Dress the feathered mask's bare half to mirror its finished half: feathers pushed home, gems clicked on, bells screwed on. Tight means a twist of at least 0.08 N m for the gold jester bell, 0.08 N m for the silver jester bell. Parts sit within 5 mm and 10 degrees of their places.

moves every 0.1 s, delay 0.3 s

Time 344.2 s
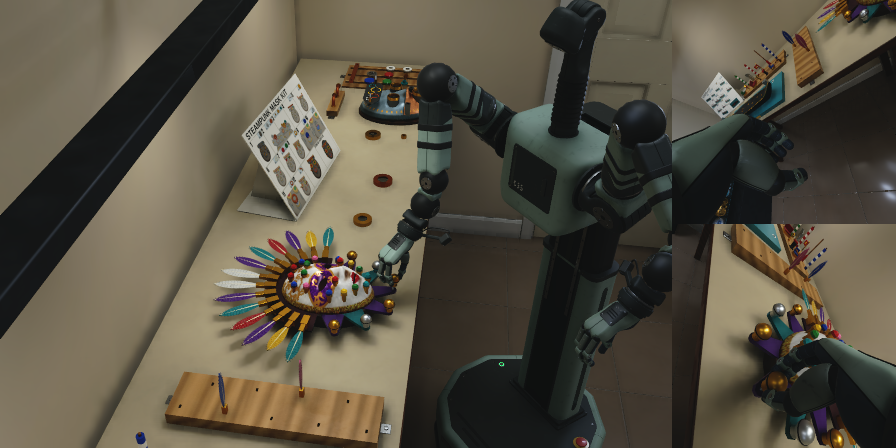C536 R531792594500600500418500442018t513523605i521553606m505554605r492536548e554678632 L618751492500600500594500534027t513480604i518442605m503441605r490441602e635659546

R498503503
R498504502
R500505501
R501505501
R500505501
hold
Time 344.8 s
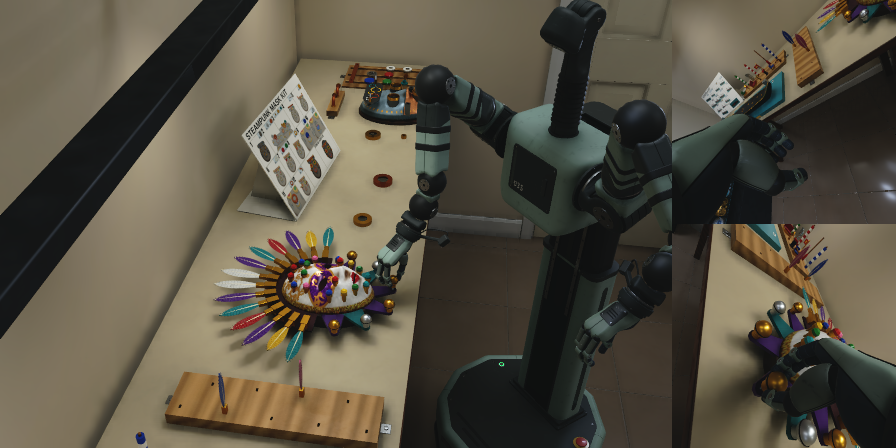C536 R530793595500600500418500443018t513523605i521553606m505554605r492536548e553679631 L618751492500600500594500534027t513480604i518442605m503441605r490441602e635659546

Rt500509498m500498500
hold
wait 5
R501501502500519500500t500510497i499495498m500497499e499509491
R501501502499539500500t501512497m500496499r500500499e503516480
R501500501499549500500i498494498e509519472
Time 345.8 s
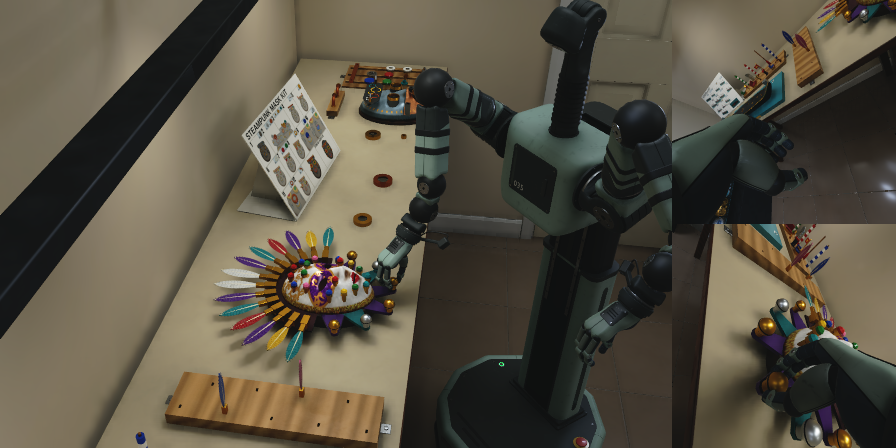C536 R530795595500600500418500443018t512523605i521553606m505553605r492536548e552681630 L618751492500600500594500534027t513480604i518442605m503441605r490441602e635659546

R501500501500553500500e504524475
R501500502500556500500e499528480
R500500502500558500500m500496498
R501500502500558500500
R501500503499557500500e505524483
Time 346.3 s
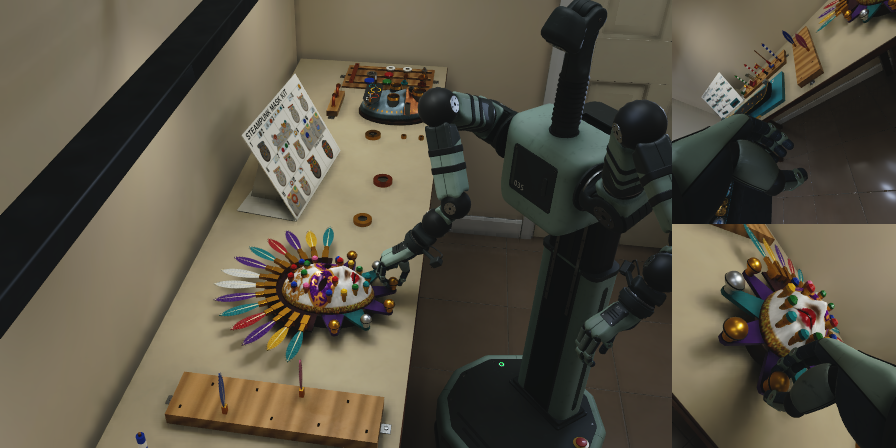C536 R530795595500600500401500514016t511524604i520553605m505553605r492536547e554688621 L618751492500600500594500534027t513480604i518442605m503441605r490441602e635659546

R501500503499556499500e507522484
R501500502499556499500e509522484
R501500502500542500500
R501499502500519500500
hold
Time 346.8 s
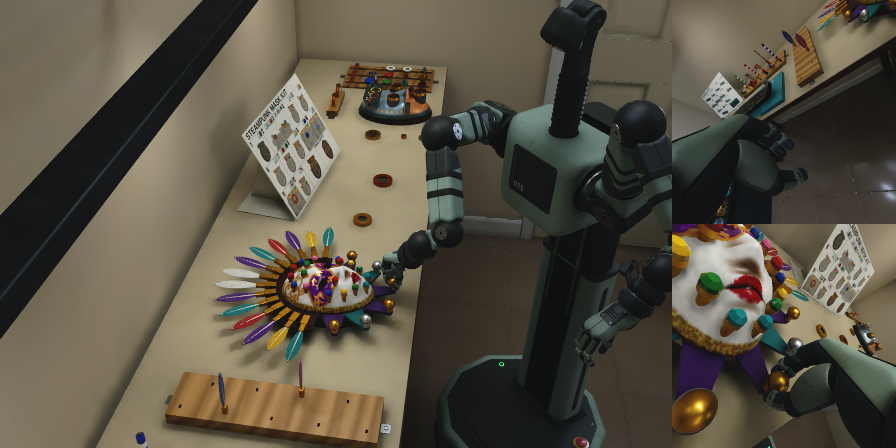C536 R530795595500600500465500593016t512524604i520552605m505553605r492536547e556701613 L618751492500600500594500534027t513480604i518442605m503441605r490441602e635659546

hold
R501500502500498500500t502508498i499496499m500497499
R501500502500497500500t500502500i500499500m500499500
Rt500499500i500501500m500501500
R501499502500496499500
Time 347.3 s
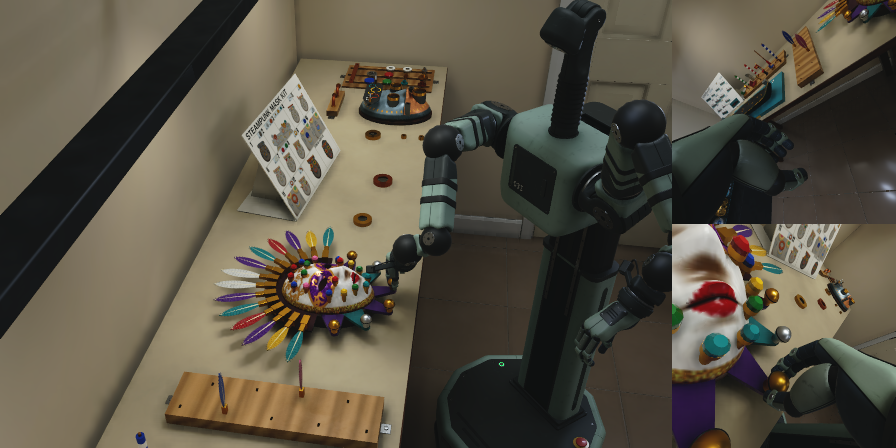C536 R531795595499600500491500600016t511524604i520552605m505553605r492536547e557705610 L618751492500600500594500534027t513480604i518442605m503441605r490441602e635659546

R501499502500477500500t500499500i500501500m500501500
R501499501500456500500i500501500m500502500
R501498502500446500500t500497500i500503500m500504500e500475510
R501498502500445501500t500493500i500508500m500507500r500499503e493479515
R500499501500445501500t501493500i500509500m500508500r500498505e488483519
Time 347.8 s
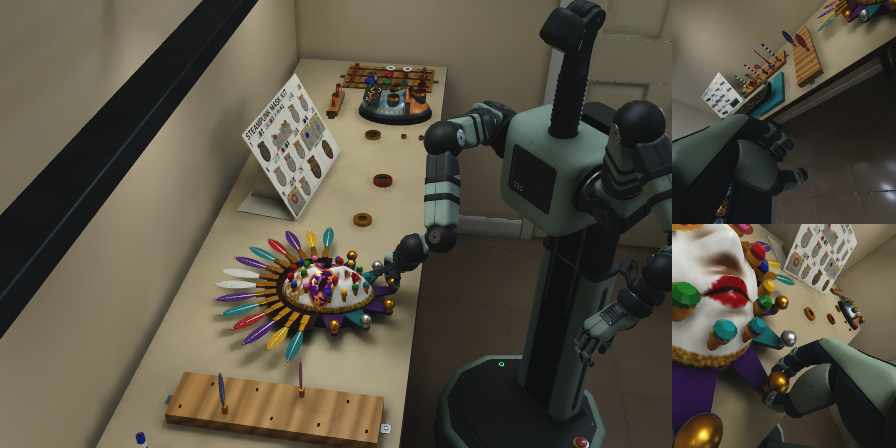C536 R530795595500600500467500594020t512521605i520554605m505554605r492536547e557703611 L618751492501600500594500534027t513480604i518442605m503441605r490441602e635659546

R499500500500444500500r500498506e485485523
R499499500500444500500t501498500r500499505
R500498501500446501500r500500504
R500498501500450501500
R500498501500453500500e487484533
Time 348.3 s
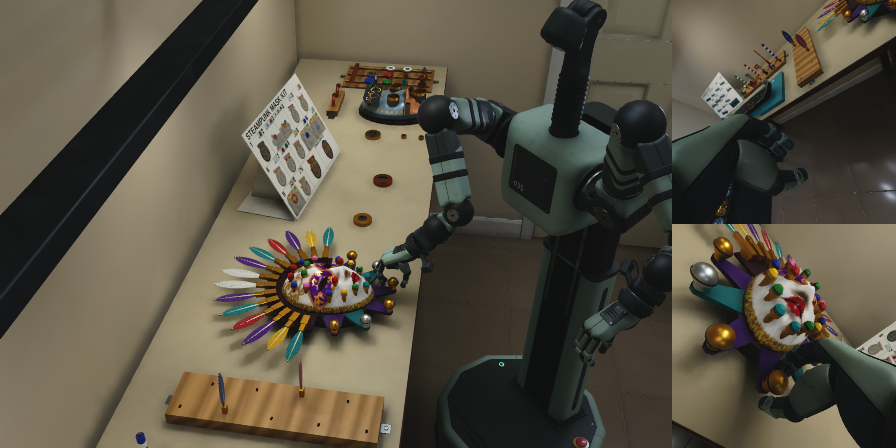C536 R531795595500600500402500520036t512515605i520563606m505563605r492534552e553692619 L618751492500600500594500534027t513480604i518442605m503441605r490441602e635659546

R500499501500456500500e488485534
R500498501499458500500
R499498501500459500500
R498498501500458501500
R499499501500456501500
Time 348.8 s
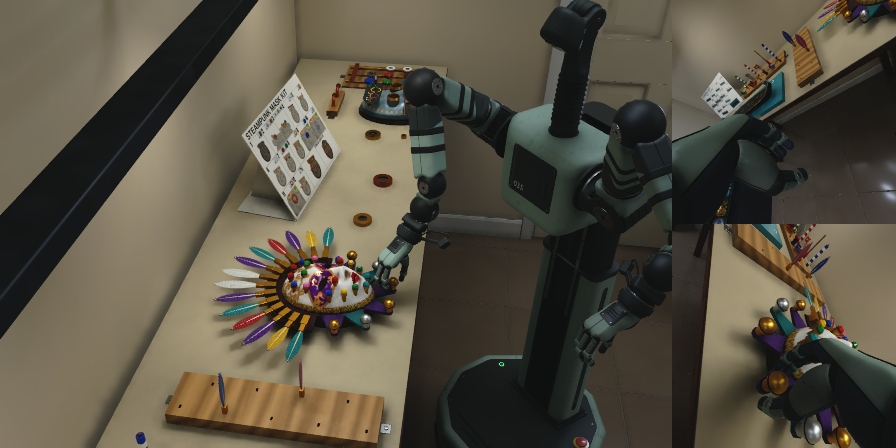C536 R531795595500600501422501437037t512514605i520564606m505563605r492534555e546683635 L618751492500600500594500534027t513480604i518442605m503441605r490441602e635659546

R501500501500454500500
R501500500500449500500
R501500500500445501500
R501499501500444501500
R502499501500444500500
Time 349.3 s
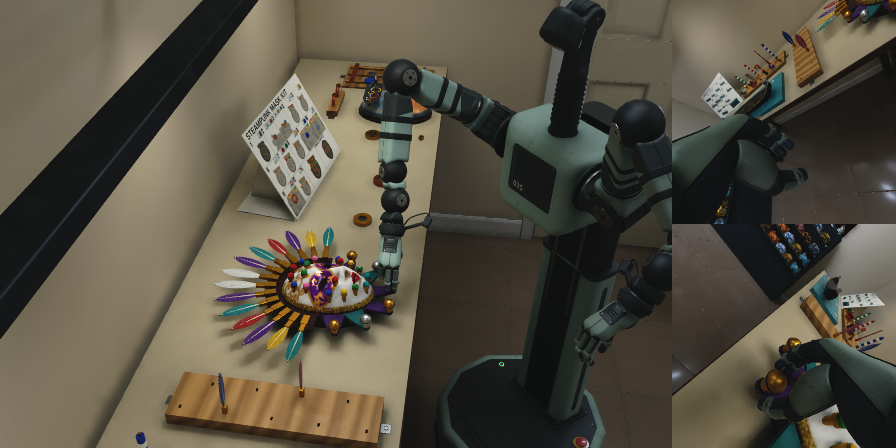C536 R531795595500600501491501400037t512514605i520564606m505563605r492534555e536686656 L618751493500600500594500534027t513480604i518442605m503441605r490441602e635659546

R502500501501444500500
R502500501501444500500
R502499502501444500500
R502499502501444500500
R502499502501444501500
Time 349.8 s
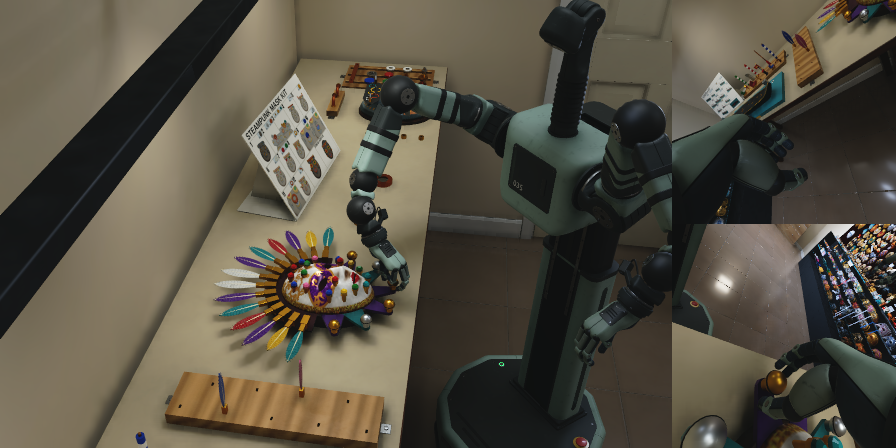C536 R530795594499600500581500441037t512514605i520564606m505563605r492534555e534693648 L618751493500600500594500534027t513480604i518442605m503441605r490441602e635659546

R502500502501451500500
R502499501501472500500
R501499501500491500500
hold
hold
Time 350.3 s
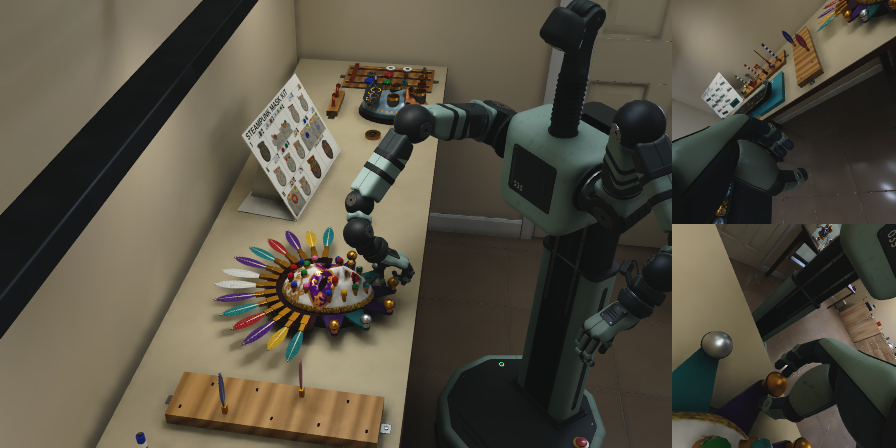C536 R531795594500600500595500532037t512514605i520564606m505563605r492534555e541701627 L618751492500600500594500534027t513480604i518442605m503441605r490441602e635659546

hold
R501500501
R502500501
hold
hold
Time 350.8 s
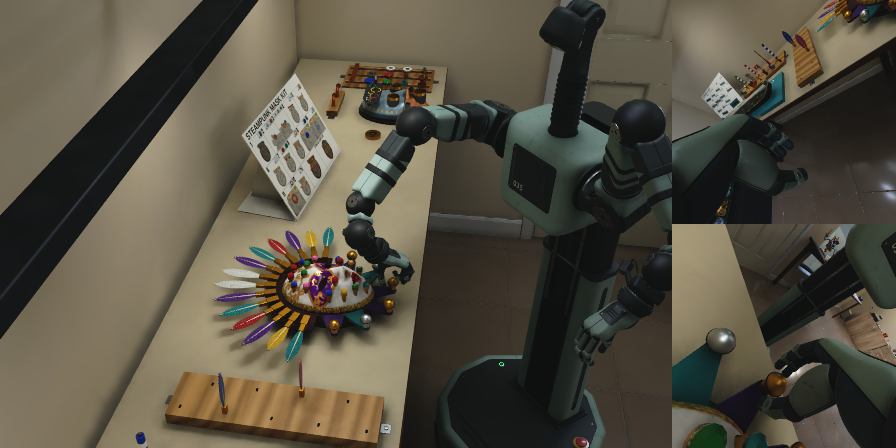C536 R531794595500600500594500535037t512514605i520564606m505563605r492534555e542702625 L618751493500600500594500534027t513480604i518442605m503441605r490441602e635659546

R500499502499501500500t500502500i500499500
R499499502499502500500t500505500i500495500m501496500
R499499502500502500500t500506500i500494500
Rt500505500i500494500m500496500
Rt500505500i500494500m500496500
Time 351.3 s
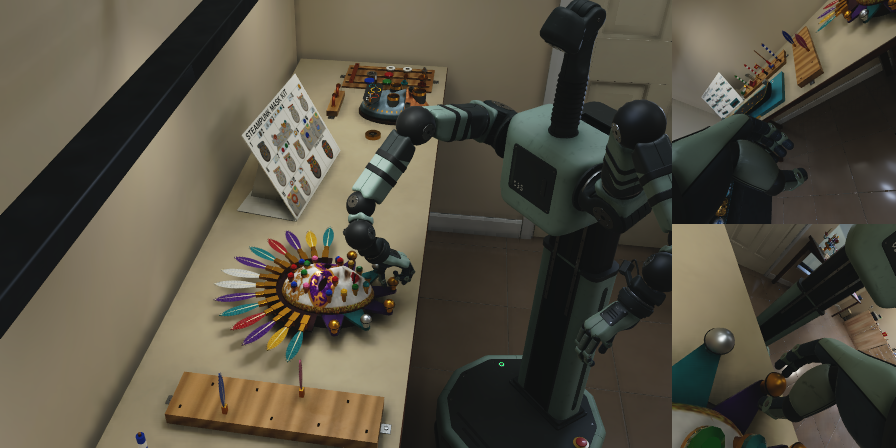C536 R531794595500600499594500534036t513515605i520564606m505563605r492534555e542701625 L618751492500600500594500534027t513480604i518442605m503441605r490441602e635659546

Rt500505500i500494500m500496500
Rt500500499i500494500m500496501
Rt500499500i500498500m500496501
Rm500495500
R501499501500504500500m500494499
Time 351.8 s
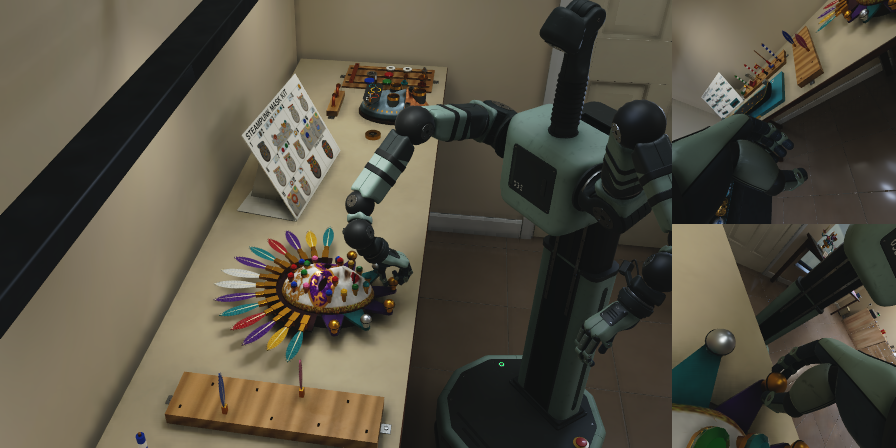C536 R531794595500600500595500532022t513521605i520555606m505557605r492534555e542701626 L618751492500600500594500534027t513480604i518442605m503441605r490441602e635659546

R500500501499523500500t500505499i499495499m500497499
R499500501499544500500t501511497i499493498m500496498r500500498
R499499502499554499500t501517496i498490497m499494497
R500499502499556499500m499492496r500500497e486485544
R500498501499557500500t503515496i498490497
R500498501500557500500m500491496r500500498
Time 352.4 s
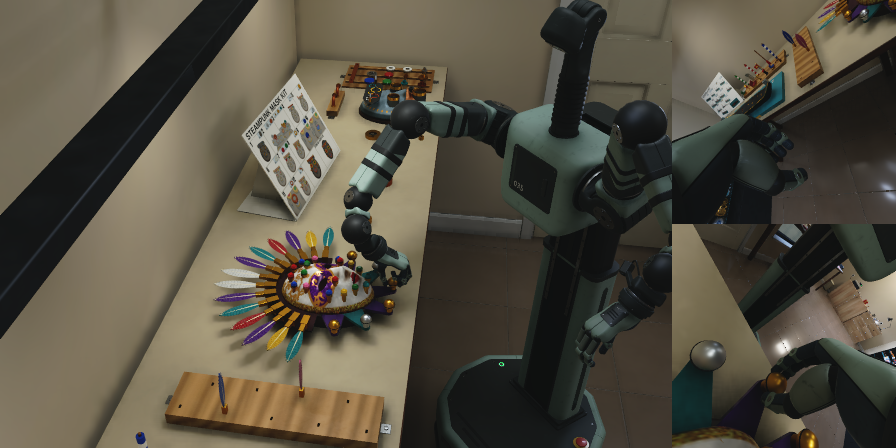C536 R531795594500600500600500501019t512521604i520553606m506554606r492534555e538699632 L618751492500600500594500534027t513480604i518442605m503441605r490441602e635659546

R499498501499556499500i499489497m500492497r500500498
R499498501499556499500r500500498
R500498501499557500500
R500498501500556500500t502514496r500500498
R500498501500553500500e507490492
